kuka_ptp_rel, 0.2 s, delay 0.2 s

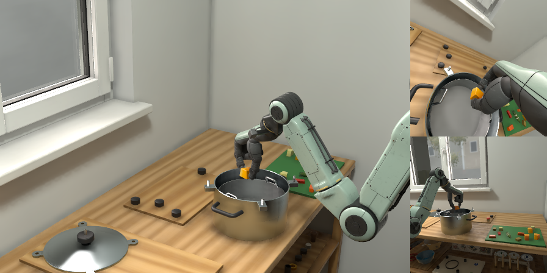R joints -12 13 129 -14 -106 14, 569 71 947, 1 0 -100, 98 -18 1, 12, tips 19 35 149, 20 79 150, 8 53 76, -13 52 67. Torso joints 604. Base. Camera -448 1210 1662, 67 -64 -37, -68 -73 2

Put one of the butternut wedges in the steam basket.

PTP_REL {A1 -1.54, A2 -3.99, A3 -3.67, A4 0.11, A5 7.19, A6 2.66}
GRIP(0.0)
